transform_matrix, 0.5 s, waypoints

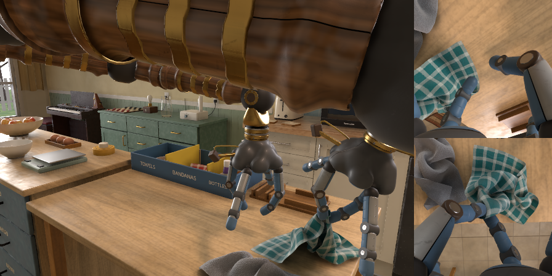R 541 -521 139, -1 43 -90, 69 -65 -32, 0, tips 0 -6 176, 146 0 158, 0 13 178, -146 0 158. L 569 -334 91, 0 0 -100, -16 99 0, 34, tips 0 27 179, 146 0 157, 0 -27 179, -146 0 157. Base. Camera -70 -678 437, 77 60 -23, 61 -79 0
right matrix: 0.727 0.687 -0.010 0.541 0.625 -0.654 0.426 -0.521 0.286 -0.316 -0.905 0.139; gripper: 0.000; thumb: 0.000 -0.006 0.176; index: 0.146 0.000 0.158; middle: 0.000 0.013 0.178; ring: -0.146 0.000 0.158
left matrix: -0.987 -0.160 -0.002 0.569 -0.160 0.987 -0.001 -0.334 0.002 -0.001 -1.000 0.091; gripper: 0.034; thumb: 0.000 0.027 0.179; index: 0.146 0.000 0.157; middle: 0.000 -0.027 0.179; ring: -0.146 0.000 0.157
base: 0.000 0.000 0.000

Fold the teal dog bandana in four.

right matrix: 0.720 0.694 -0.007 0.541 0.622 -0.640 0.450 -0.521 0.308 -0.328 -0.893 0.138; thumb: 0.000 0.001 0.172; index: 0.146 0.000 0.157; middle: 0.000 0.001 0.171
left matrix: -0.978 0.208 -0.002 0.559 0.208 0.978 0.000 -0.346 0.002 0.000 -1.000 0.083; gripper: 0.035; index: 0.146 0.000 0.158
